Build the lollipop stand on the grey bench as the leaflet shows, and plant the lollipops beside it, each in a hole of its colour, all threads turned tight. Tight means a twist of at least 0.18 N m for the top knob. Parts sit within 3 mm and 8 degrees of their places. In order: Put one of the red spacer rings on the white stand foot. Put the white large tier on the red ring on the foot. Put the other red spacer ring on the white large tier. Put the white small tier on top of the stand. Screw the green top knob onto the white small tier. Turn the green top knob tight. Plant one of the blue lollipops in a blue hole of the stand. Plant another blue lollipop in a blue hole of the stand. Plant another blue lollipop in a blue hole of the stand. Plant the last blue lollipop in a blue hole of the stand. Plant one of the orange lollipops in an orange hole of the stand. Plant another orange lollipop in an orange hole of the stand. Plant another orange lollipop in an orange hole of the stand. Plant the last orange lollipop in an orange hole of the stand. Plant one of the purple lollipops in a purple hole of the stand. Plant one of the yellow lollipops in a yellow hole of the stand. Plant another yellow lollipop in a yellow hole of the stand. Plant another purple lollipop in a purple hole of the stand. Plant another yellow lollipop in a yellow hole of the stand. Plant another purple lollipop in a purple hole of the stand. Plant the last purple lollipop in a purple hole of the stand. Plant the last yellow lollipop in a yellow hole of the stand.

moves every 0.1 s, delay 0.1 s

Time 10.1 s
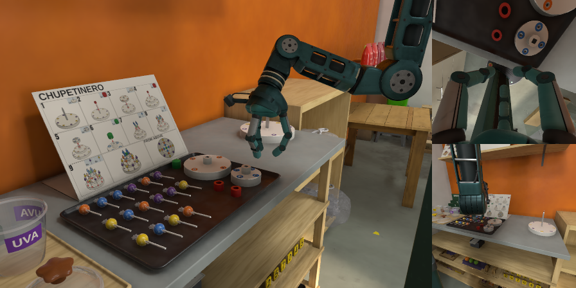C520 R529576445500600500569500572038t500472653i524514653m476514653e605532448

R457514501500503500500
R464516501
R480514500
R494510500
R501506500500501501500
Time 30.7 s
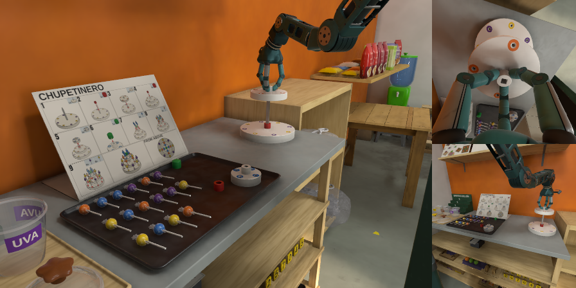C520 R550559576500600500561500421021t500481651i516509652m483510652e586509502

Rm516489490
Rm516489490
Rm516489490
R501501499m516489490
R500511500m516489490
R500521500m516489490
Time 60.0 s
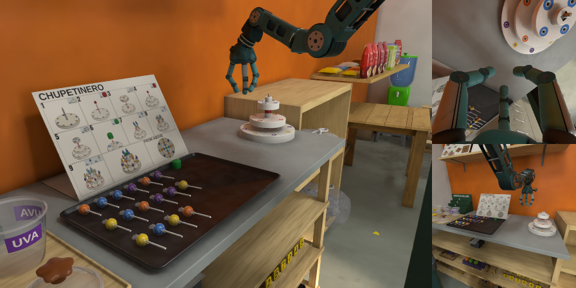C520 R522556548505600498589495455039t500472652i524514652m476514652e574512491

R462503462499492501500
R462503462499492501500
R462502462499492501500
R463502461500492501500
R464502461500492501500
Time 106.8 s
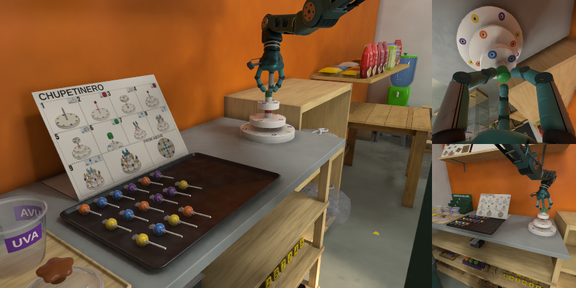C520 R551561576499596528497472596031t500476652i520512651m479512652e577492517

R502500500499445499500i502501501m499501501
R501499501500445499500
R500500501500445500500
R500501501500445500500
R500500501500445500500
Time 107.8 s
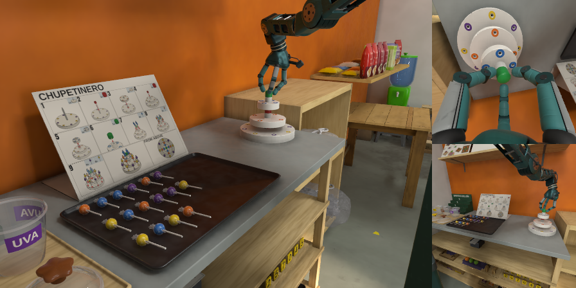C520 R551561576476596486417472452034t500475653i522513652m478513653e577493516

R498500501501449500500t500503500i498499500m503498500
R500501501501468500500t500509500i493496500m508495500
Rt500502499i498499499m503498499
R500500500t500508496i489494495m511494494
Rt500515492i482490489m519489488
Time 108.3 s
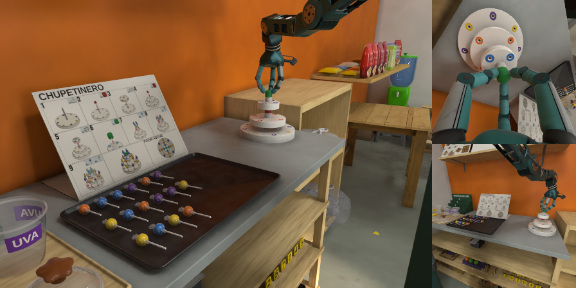C520 R551561577491596474468473409025t500479653i518510652m482511653e578494516

hold
Rt500513494i485492492m517490491
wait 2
R501500499500522500500
R502500498500545500500
R502500498500554500500t500514494i484491491m517490490
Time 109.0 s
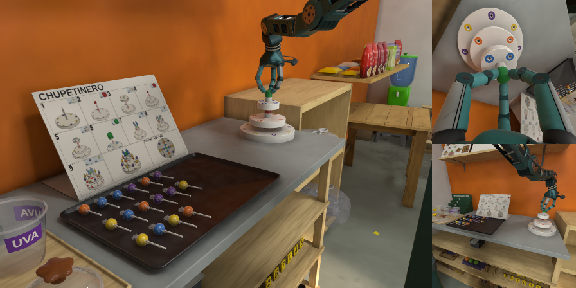C520 R551562576490596475464473411021t500481651i516509650m483510652e577494516

R502500498500554500500t500516492i482489489m520488487
R501500498500554500500t500518491i480488487m522487485
R501500497499554500500i478487486m523486484
R500500497499554500500m523486485
R500500498500554500500
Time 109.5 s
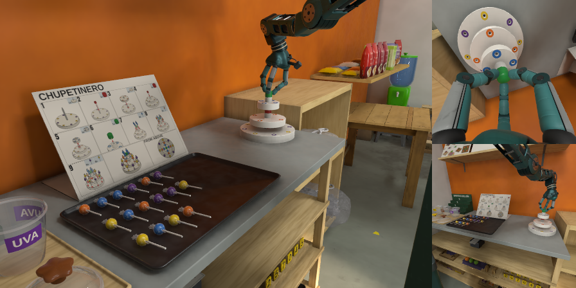C520 R551562576473596498404472491020t500481651i515509650m484509651e577493516

R500500498500554500500
R499500498500555501500
R499500498500555501500
R499500499499554501500
R499500499499554500500
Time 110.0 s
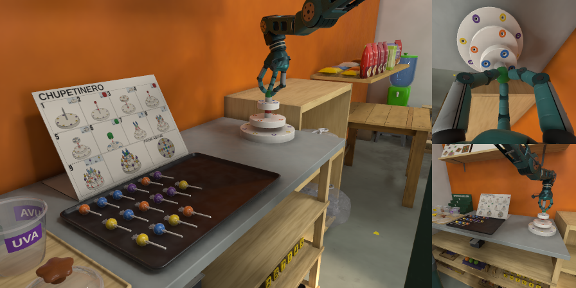C520 R551562576484596523442472577020t500481651i515509650m484509651e577493516

R499500500500554500500
R499500500500554500500
R499500500500555501500
R499500501501555501500
R500500501501555501500
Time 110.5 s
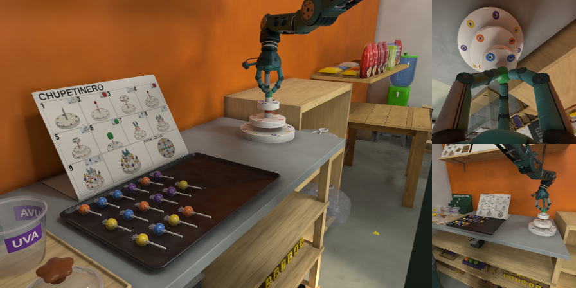C520 R550562576510596525534473590020t500481651i516509650m484509651e577492517

R500500501501555500500
R500500502500553500500
R500501501500547501500
R501500501501540501500
R501500501501536500500
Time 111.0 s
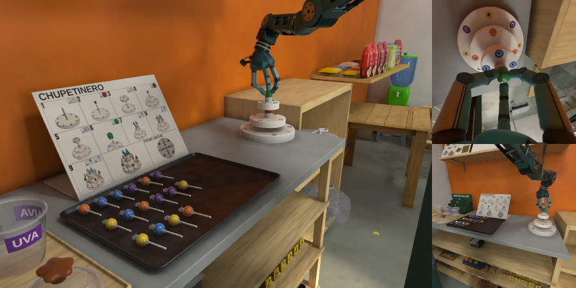C520 R550562576527596506593473523020t500481651i516509650m484509651e578493517

R501501501501536499500
R501501501501536499500
R502501501501536500500
R502501500501536500500
R502501500501536499500
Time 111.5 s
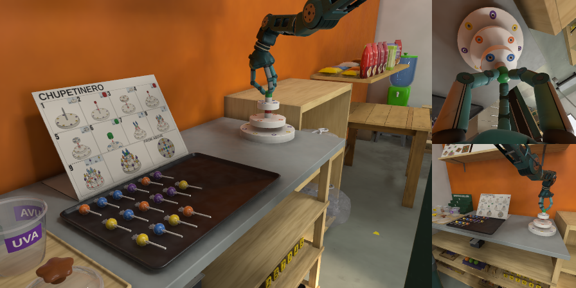C520 R550562576525596488588473462020t500481651i515509650m484509651e578494516

R502504501501536499500t500515493i485490492m512492493
R502505501500534499500i484491491m514492491
R502505501500522500500t500515492i483490490m515491490
Rt500515492i482489489m516491489
R503505499501502499500t500516492i481489488m517490489
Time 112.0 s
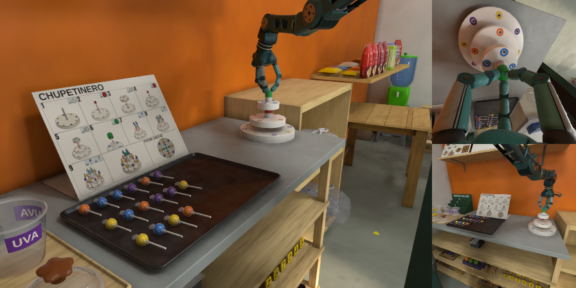C520 R550561576515596477555472421015t500482651i515508650m488507649e578494516

Rt500516491i480488487m518489487
hold
R500500500500500500500
hold
hold
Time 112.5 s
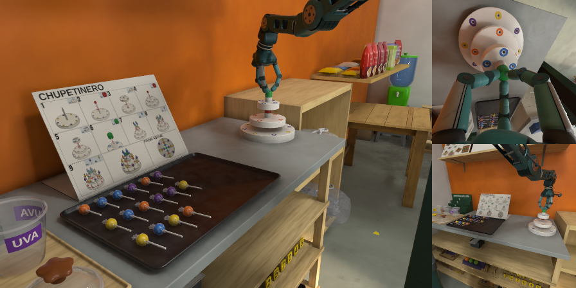C520 R550561576515596477553473420015t500483651i515509650m488507649e578494516

hold
Rt500516491
Rt500512494i484491490m514492491
Rt500501499i496498498m501499499
Rt500491502i507504502m490506503
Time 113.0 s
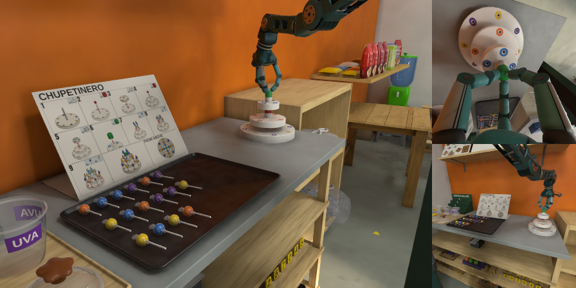C520 R550561576515596477553473420015t500483651i515509650m488507649e578494516

Rt500489502i510506502m487507503
Rt500489502i511507503m487507503
Rt500496500i506504501m494504501
Ri502501501
Rt500501500
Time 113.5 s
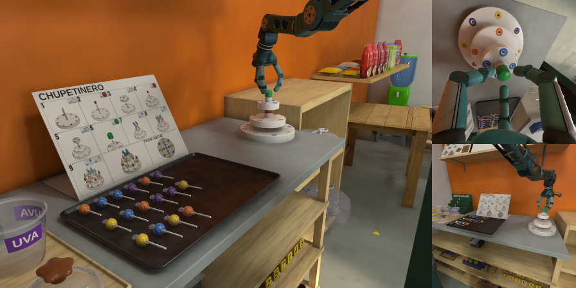C520 R550561576515596477553473419040t500472652i525514653m475514652e578495516

hold
Ri499499500
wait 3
R501489500500501499500
R500477497500499500500t500503500i497498500m502499500
R490474484498490502500t500505500i496498500m504498500
R478478470496482504500
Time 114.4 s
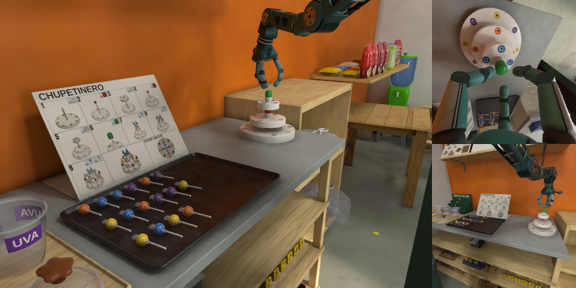C520 R549554576515596477554473420037t500474653i523513653m476514652e578496515

R470484461496480504500i497498499
R467491457496481504500t500506498i491495496m508496497
R466496456496482504500t500501499i498499499m501499499
R467497457496483504500t500499501i501501501m500500501
R468498457496485503500t500497501
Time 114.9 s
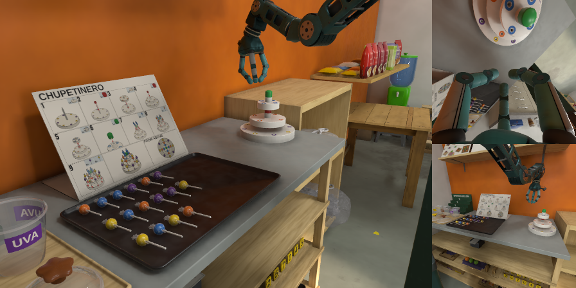C520 R533548554515596477580474446023t500479651i516509651m482510651e573505505

R469500456497485503500
R469500455498485504500
R469500455498486504500
R469500455497486504500
R470500456497486504500
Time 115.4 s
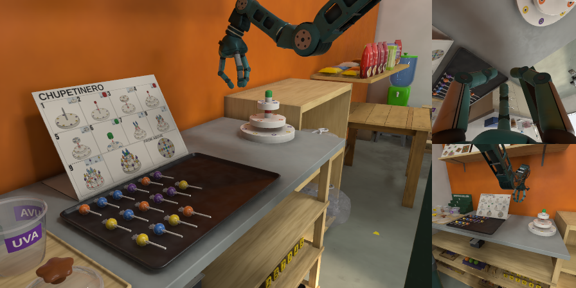C520 R516548530516596478593478472029t500477652i519511652m480511653e566511494

R470501456498486505500
R470500455499486505500
R471500454499486505500
R471500454499487505500
R471499454499487506500
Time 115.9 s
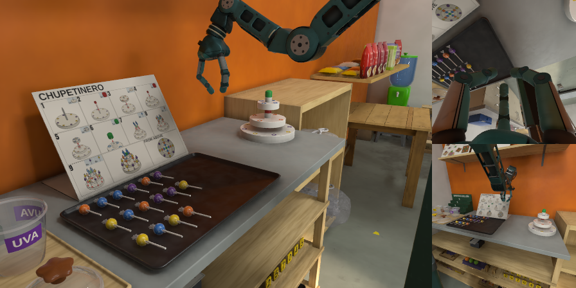C520 R500548506513597479599486498029t500477652i519511652m480511653e560514483

R471499454499486506500
R473499455499486506500
R473498454499487506500
R473498454499487507500
R474499453499488507500
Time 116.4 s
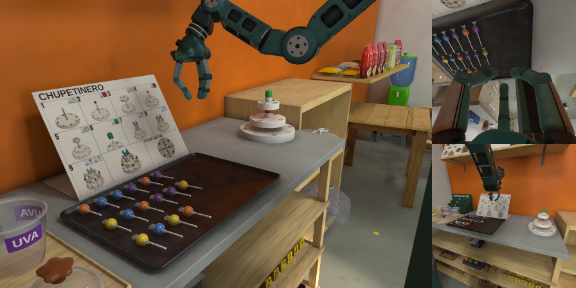C520 R484547480508598481597497523029t500477652i519511652m480511653e554514472

R475499453500488507500
R475498452500487507500
R475498452500487507500
R475498453500488507500
R476498452500488508500
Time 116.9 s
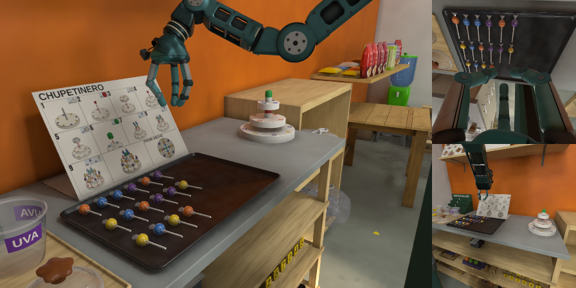C520 R470546455500598482589508546029t500477652i519511652m480511653e548512461

R477498452500488508500
R477498452500488508500
R477498452500488508500
R479498455500489508500
R482498461500491507500
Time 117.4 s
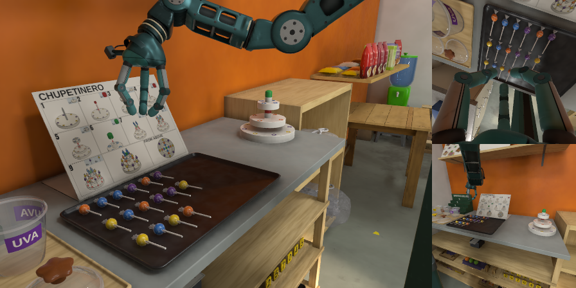C520 R457546429491598482574519565029t500477652i519511652m480511653e541506450

R487498472500493505500
R493498483500496504500
R497499493
hold
hold
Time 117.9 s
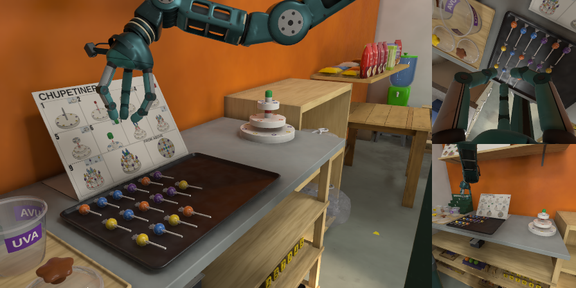C520 R452545418485597481567524571029t500477652i519511652m480511653e538501444

R500500500
hold
R500503500e500503500
R500508500e500508500
R501514500e500514500
R500519500e500518500
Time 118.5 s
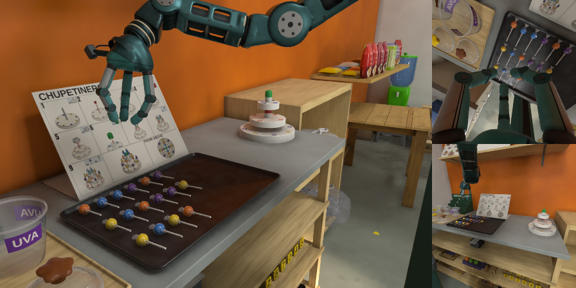C520 R452546418485597481567524571029t500477652i519511652m480511653e538502444

R500525500e500521500
R500526500e500521500
R500521500e500520500
R500520501e500520500
R500519501e500520500
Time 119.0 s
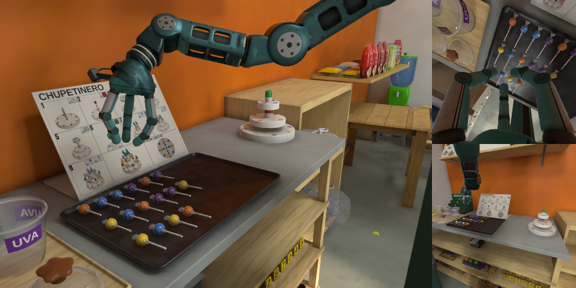C520 R452559418485597481567524571029t500477652i519511652m480511653e538513444

R501520500e500520500
R500518500e500519500
R500518500e500519500
R500517500e499519500
R500519500e500520500
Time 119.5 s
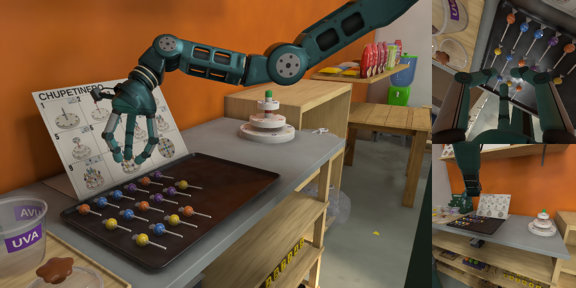C520 R452569418485597481567524571029t500477652i519511652m480511653e538524444

R500520500e500520500
R500520500e500520500
R500520500e500520500
R500520500e500520500
R500519500e500520500
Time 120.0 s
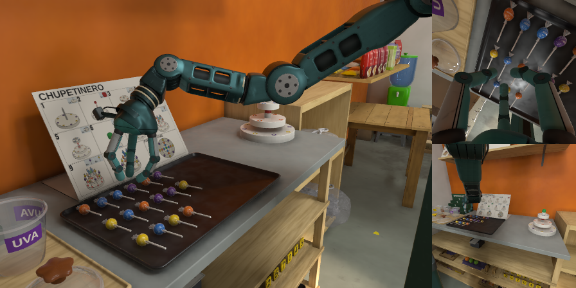C520 R452580418485597481567524571029t500477652i519511652m480511653e538534444

R501519500e500520500
R501517500e500519500
R500513500e499518500
R500507500e499512500
hold
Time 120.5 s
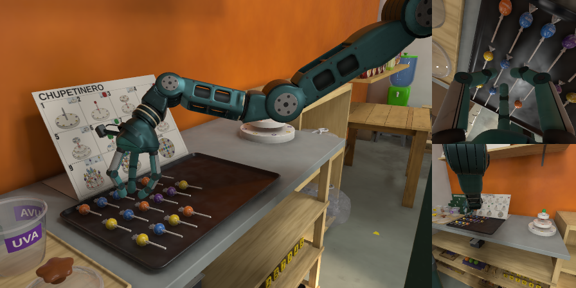C520 R452590418485597481567524571029t500477652i519511652m480511653e538545444

hold
hold
hold
R499502500500499500500
R497512498
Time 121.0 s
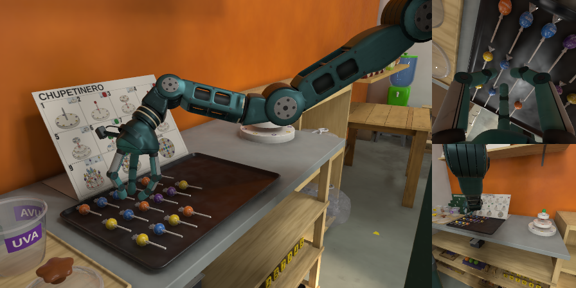C520 R452590418485597481567524571029t500477652i519511652m480511653e538546444

R494521497500499500500
R494524495500499500500
R496521496
R498515497
R499509498
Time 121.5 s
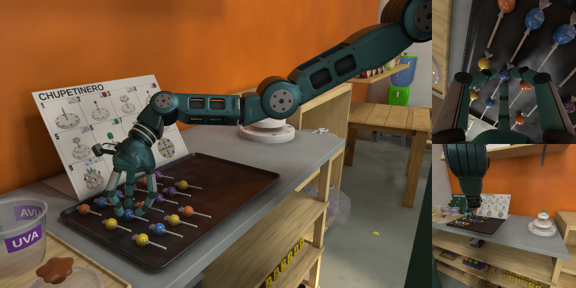C520 R450601416486597481566523572029t500477652i519511652m480511653e535542443

hold
R500501500
Rt500503500i498499500m503498500
Rt500508500i496497500m505497500
Rt500510500
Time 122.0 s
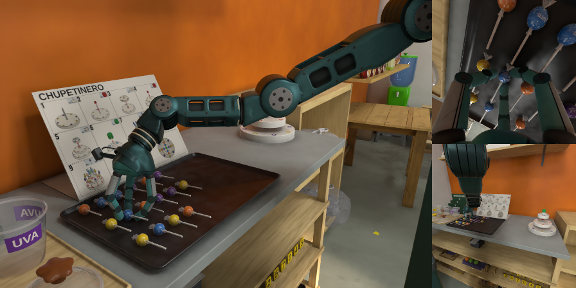C520 R450602416486597481565524572026t500479652i518511653m481511653e535541443

Rt500505500i495497500m505497500
Rt500501499i498499499m504498499
Rt500505497i494497497m506496497
Rt500509496i490494495m509495495
Rt500512495i488493494m511494494
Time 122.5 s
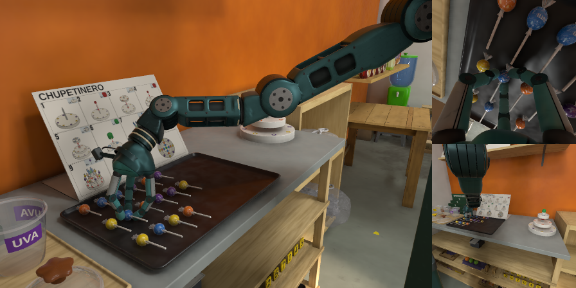C520 R450602416486597481565524572020t500482653i516509653m485509653e535541443

Rt500511495
hold
Ri489493494
Ri489493494
hold
R500497500
R500483501501500501500
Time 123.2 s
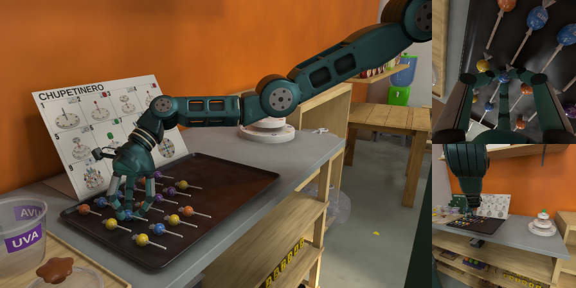C520 R450602416486597481565524572018t500482653i516509652m485508653e535541443

R502468505502500503500
R509468514505500506500
R516475525508500509500i490493494
R521480532509501510500i490493494m510493494
R525482538510501511500i490492495m510493495
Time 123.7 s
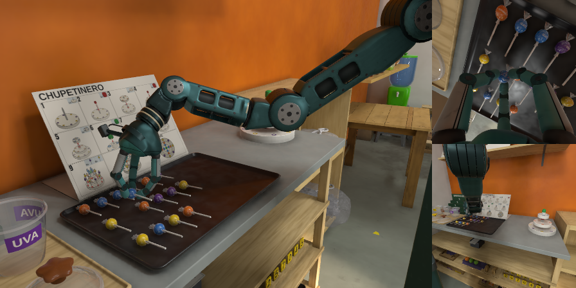C520 R453589421477597488563524574018t500482653i516509652m485508653e542551444

R527485543510502512500i490492495m510493495
R528487545510502511500i490492495m509493495
R528488546510502510500i490492494m510493494
R528489546510502510500i490492494m510493494
R528490546510503510500i490492494m509493494
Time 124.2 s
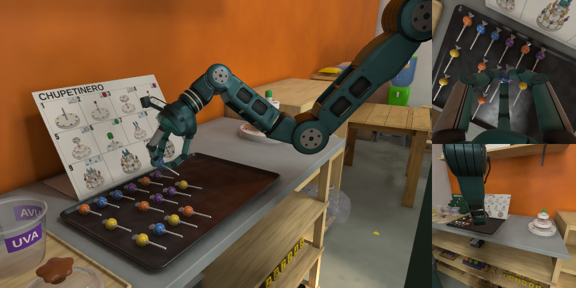C520 R467581444457590506560524576018t500482653i516509652m485508652e558567451

R528491546510503509500i490492495m509493495
R528491546510503508500i490492495m509493495
R528490545510503508500i490492494m509493495
R529490544510504509500i490492494m509493495
R530490544510504508500i490491494m509493495
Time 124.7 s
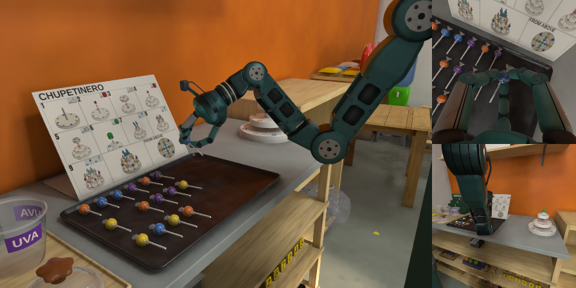C520 R481575469442578523560522577018t500482653i516509652m485508652e574576456

R530489543510504508500i491491494m509493495
R530488543510505508500i491491494m509493495
R530489543510506507500i491491494m509493495
R530488542511506507500i491491494m509493495
R531488542511507507500i491491494m509493495
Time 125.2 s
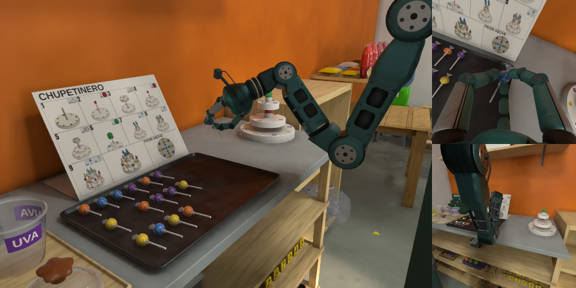C520 R498568493434563541564517575018t500482653i515509652m485508652e588581459

R531488542511507507500i491491494m509493495
R531487541511507507500i491491495m509493496
R531487541511508507500i491491495m508493496
R531488541510508507500i491491494m509493495
R532489541510508506500i491491495m509493495
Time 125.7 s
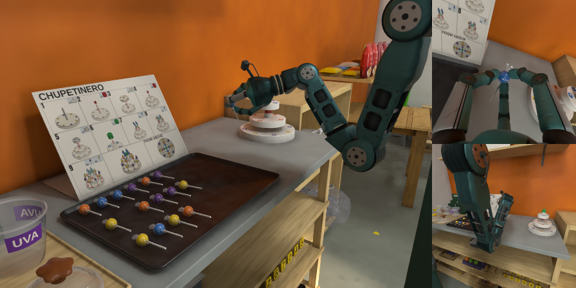C520 R515560516433543561571512570018t500482653i516509652m485509652e599583458

R532489541511508506500i491491495m509493495
R532489540511509506500i491491495m508493495
R533489540511509506500i491491494m508493495
R533491541512509506500i491491494m508493495
R533492541512509507500i491491494m508493495
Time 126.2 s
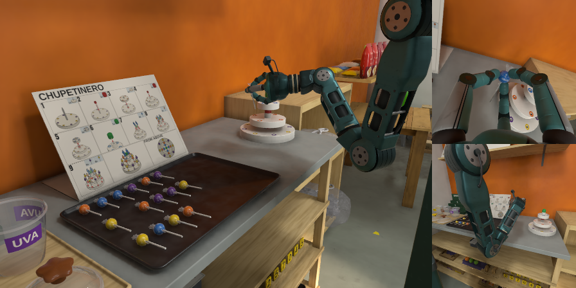C520 R532554539439522576579508561018t500482653i516509652m485508652e604583459

R534493540512509507500i491491495m508493496
R535495540514509507500i491491495m508493496
R534498540515510508500i491491495m508493496
R530503535514510508500i491491494m508493495
R522510524511509506500i491491494m508493495
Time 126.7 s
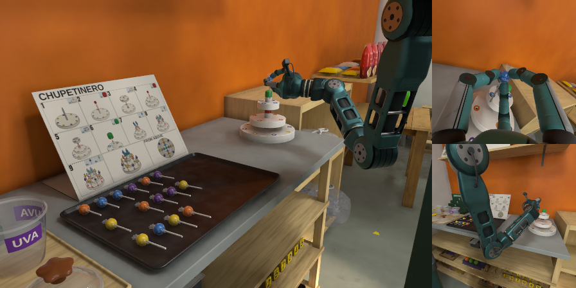C520 R551550561452494587587506549018t500482653i516509652m485509652e606583461

R513512514507507504500i491491495m508493496
R505510505i491491495m508493496
R501506501501501501500i492491495m508493496
R499503499i491490495m508493496
Ri491490495m508493496
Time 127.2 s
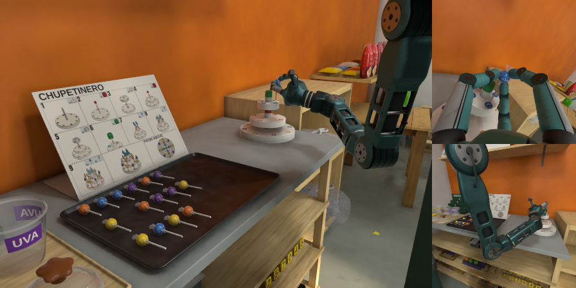C520 R558554568461481590591507541018t500483653i516509652m485509652e607583461

Ri492490495m508493496
Ri492490494m508493495
Ri492490494m508493495
Ri492490494m508493495
R500501501i492490495m507493496
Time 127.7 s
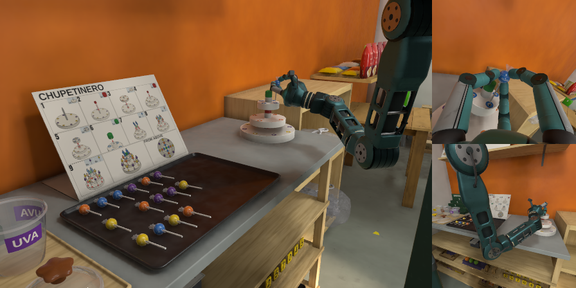C520 R558554568461481590591507541018t500482653i516509652m485508652e607583461

R501503501i492490495m507493496
R501505501i492490495m507493496
R500505501i492490495m507493496
R500505501i492490495m507493496
R500506500i492490495m507493496
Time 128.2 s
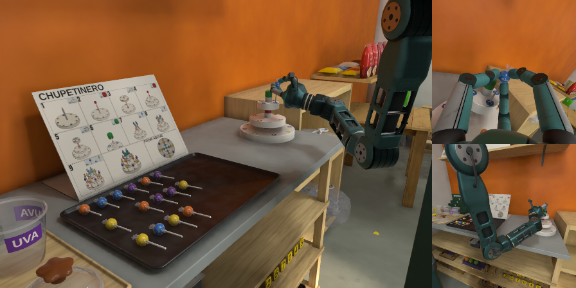C520 R558556569461481590591507541018t500482653i516509652m485509652e607583461

R500506500i492490495m507493496
R500505500i492490495m507493496
R500505500i492490495m507493496
R500506500t500511495i492490495m507493496
R500506500i492490495m507493496
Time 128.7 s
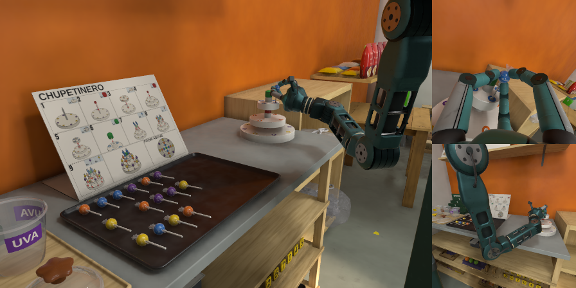C520 R558559569461481590591507541018t500482653i516509652m485509652e607583460

Ri492490495m507493496
Ri492490495m506493496
Ri492490495m506493496
Ri492490495m506493496
Rt500508497i494493497m505495498
Rt500502499i498498499m501498499
Rt500499500i501500500m499500500
Rt500499500i501501500m499501500
Rt500498500i502501500m498501500
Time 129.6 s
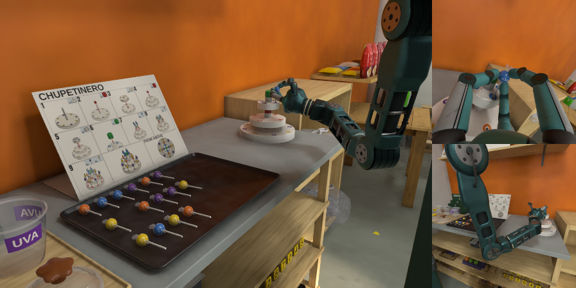C520 R558561569461481590591507541020t500481653i516509652m484509653e607583460

Ri502501500m498501500
Rt500497500i503502500m497502500
Ri502501500
hold
hold
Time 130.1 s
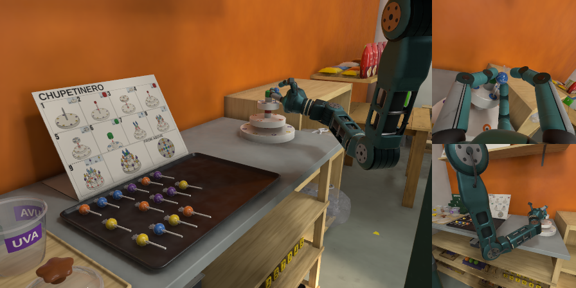C520 R558561569461481590591507541028t500478653i519511652m481511653e607583460

R500501499500500499500
R502503495498500499500t500500499
R504503490495500498500t500498499i502501500m498501500
R505499487490501498500t500497500i503502500m497502500
R506493488484502499500
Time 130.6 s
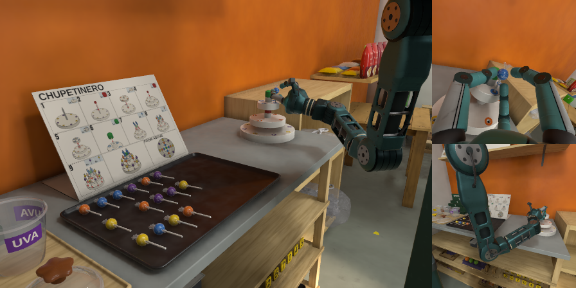C520 R559562566461487591591507540030t500476652i520512652m480512653e607583457

R505488491480503500500
R504485494477505500500
R502484499475507500500
R502485503473509500500
R502486508471511500500
